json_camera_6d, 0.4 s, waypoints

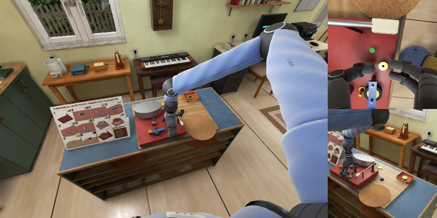R 40 150 903, 1 69 72, 32 68 -66, 32, tips 0 -28 158, 15 27 160, -15 27 160. Base. Head -7 46. Camera 1687, 0 -69 -72
{"arm": {"position": [0.040, 0.150, 0.903], "rotation": [0.949, -0.233, 0.213, 0.316, 0.682, -0.660], "gripper": 0.032, "thumb": [0.000, -0.028, 0.158], "index": [0.015, 0.027, 0.160], "middle": [-0.015, 0.027, 0.160]}, "base": [0.000, 0.000, 0.000], "head": [-0.118, 0.799]}

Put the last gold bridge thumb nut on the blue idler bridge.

{"arm": {"position": [0.040, 0.160, 0.915], "rotation": [0.949, -0.231, 0.213, 0.314, 0.684, -0.659], "gripper": 0.032, "thumb": [0.000, -0.028, 0.158], "index": [0.015, 0.027, 0.160], "middle": [-0.015, 0.027, 0.160]}, "base": [0.000, 0.000, 0.000], "head": [-0.118, 0.799]}
